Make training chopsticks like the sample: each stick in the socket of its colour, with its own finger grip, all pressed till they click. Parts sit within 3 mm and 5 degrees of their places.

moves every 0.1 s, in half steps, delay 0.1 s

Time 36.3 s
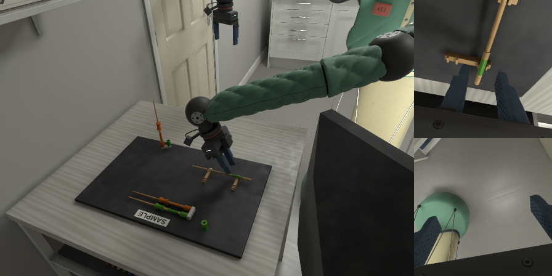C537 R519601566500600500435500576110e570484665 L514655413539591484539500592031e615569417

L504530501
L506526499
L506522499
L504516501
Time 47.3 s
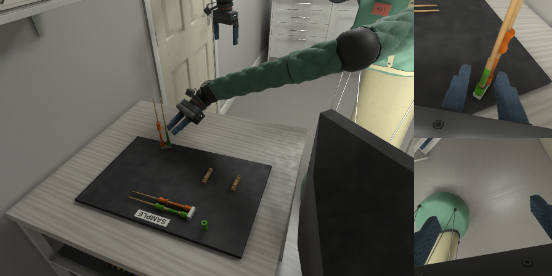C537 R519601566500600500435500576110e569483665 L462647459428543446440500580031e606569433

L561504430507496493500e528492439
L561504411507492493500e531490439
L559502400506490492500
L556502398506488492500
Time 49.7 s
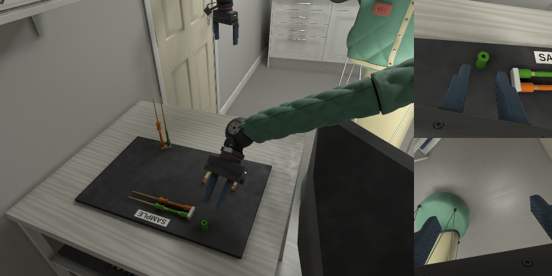C537 R519601566500600500435500576110e570484665 L497652373458564436416500555031e635564391

L486520474
L483524472
L483524472
L487522472
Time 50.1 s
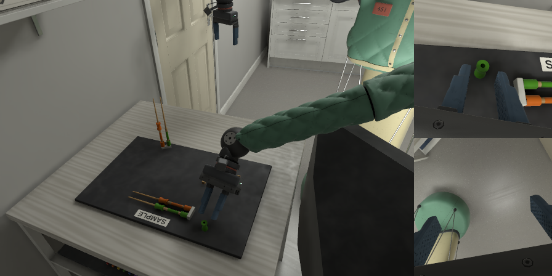C537 R519601566500600500435500576110e570484665 L493657368458564436416500555031e632569395

L489520476
L493514486
L497510493
L502504497
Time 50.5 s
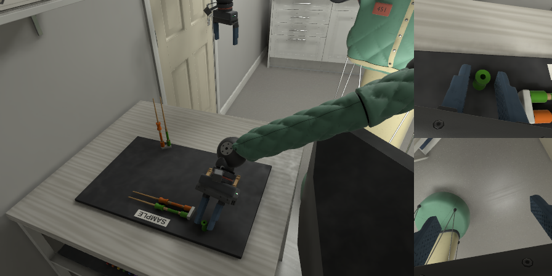C537 R519601566500600500435500576110e570484665 L491662364458564436416500555031e631574398

hold
hold
L504496501500500500469
hold
hold
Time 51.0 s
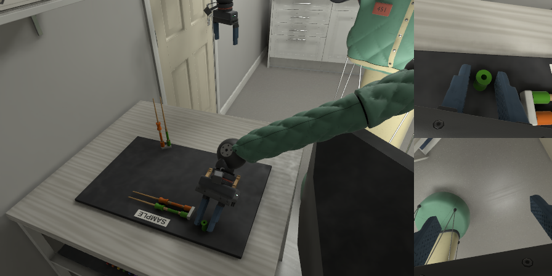C537 R519601566500600500435500576110e570484665 L491662364458564436416500555024e631574398

hold
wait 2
L502492501
L502484501500502500500
L500470507500506500500
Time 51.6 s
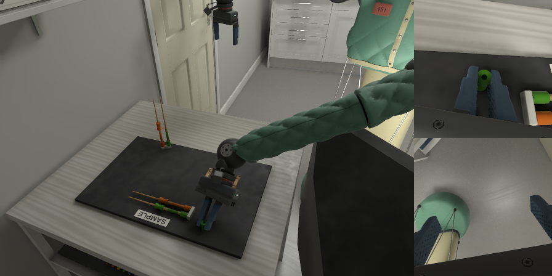C537 R519601566500600500435500576110e570484665 L490661364458564436416500555013e631573397

L498456518502512501500e496478499
L490444537502518501500e497472498
L482436560500524500500e494472501
L476438580500526500500e490476508
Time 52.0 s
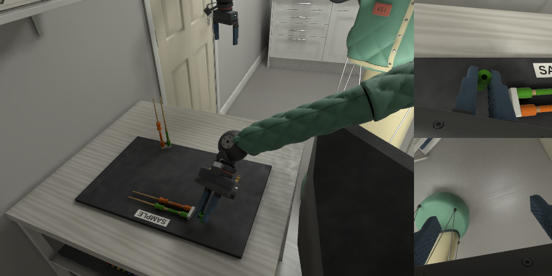C537 R519601566500600500435500576110e570484665 L489653369452564441422500563013e633565394

L473438588500526500500e483470515
L473442595500526500500
L475442596500526500500
L475446599502526501500
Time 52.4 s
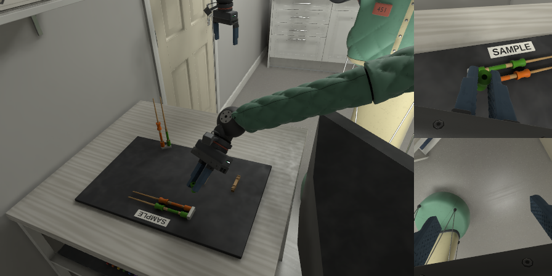C537 R519601566500600500435500576110e570484665 L483641388442564450435500576013e632557394

L476444602502524501500e475476527
L479448601500524500500
L477444603500524500500
L479448601500524500500e475484531
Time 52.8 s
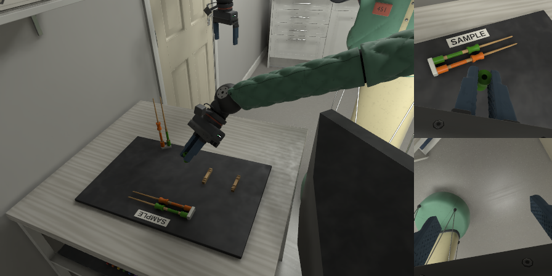C537 R519601566500600500435500576110e569483665 L477630409434564461450500586013e629550397

L477444603500524500500e468482537
L480444602500524500500e471480536
L484446600502522501500e471482536
L484446600502524501500e470482538
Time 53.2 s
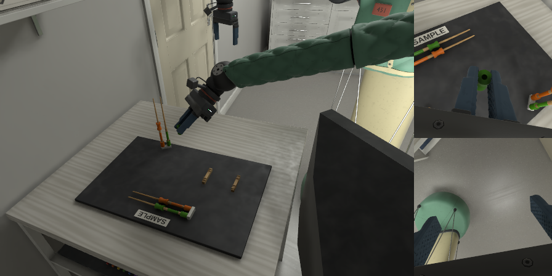C537 R519601566500600500435500576110e570484665 L472620430428564473465500594013e625543402

L483448602500524500500e470482542
L484450593500524500500e471486541
L487454580500522500500e473490537
L491462564500520500500e476494532
